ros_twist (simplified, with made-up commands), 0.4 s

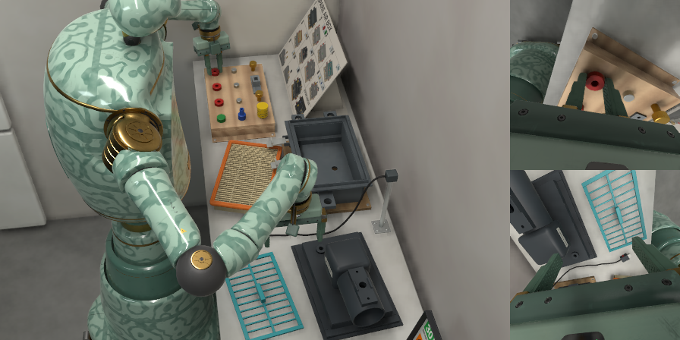R 390 -309 219, 1 0 -100, -100 -5 -1, 110. L 229 547 57, 5 -16 -99, 95 31 0, 27. Base. Camera 245 -1229 1397, 4 70 -72, 100 -7 -1

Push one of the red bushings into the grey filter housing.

right_twist: {linear: {x: 0.000, y: 0.000, z: 0.000}, angular: {x: 0.00, y: 0.00, z: 0.00}}
right_gripper: {position: 0.110}
left_twist: {linear: {x: 0.000, y: -0.003, z: 0.005}, angular: {x: 0.00, y: 0.00, z: 0.00}}
left_gripper: {position: 0.000}
cmd_vel: {linear: {x: 0.000, y: 0.000}, angular: {z: 0.000}}
